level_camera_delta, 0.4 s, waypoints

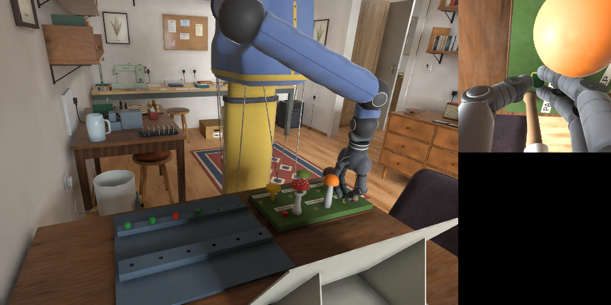R 425 473 850, 3 99 15, -48 -11 87, 3, tips 0 -13 177, 15 13 178, -15 13 179. Base. Camera 1293, 1 36 93, 100 -3 0

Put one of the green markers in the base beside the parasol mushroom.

R503502500500500500497t500508497i500495498m500492497 B500500500
